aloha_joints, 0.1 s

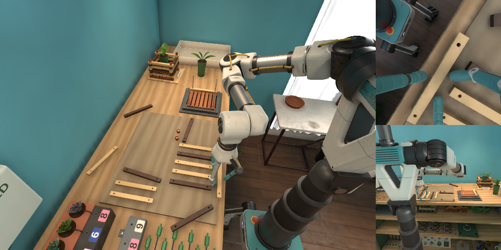R joints 65 31 -90 133 65 -96 103, 364 -11 25, 0 0 -100, 100 -3 0, 39, tips 0 -26 199, 23 13 199, -23 13 199. Torso joints 417. Base. Camera 461 407 721, 5 -70 -71, -99 -10 3
[1.134, 0.546, -1.568, 2.330, 1.132, -1.670, 1.793, 0.22, 0.000, -0.026, 0.199, 0.023, 0.013, 0.199, -0.023, 0.013, 0.199, 0.417, 0.000, 0.000, 0.000]

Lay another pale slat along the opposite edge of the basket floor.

[1.133, 0.548, -1.570, 2.329, 1.129, -1.668, 1.792, 0.21, 0.000, -0.023, 0.199, 0.021, 0.012, 0.199, -0.020, 0.012, 0.199, 0.417, 0.000, 0.000, 0.000]
